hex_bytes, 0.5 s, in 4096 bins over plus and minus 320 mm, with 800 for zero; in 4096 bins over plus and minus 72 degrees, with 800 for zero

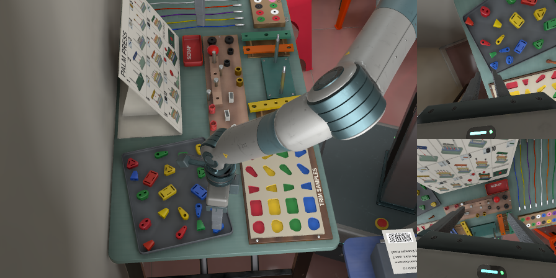R -16 1052 1276, 0 100 0, 32 0 95, 128. L 3 1199 664, -3 100 -7, 10 8 99, 34. Camera 2029, -1 80 60, 100 2 0

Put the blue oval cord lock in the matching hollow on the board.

8008008008008008000007C78348537E37F27F1BBB
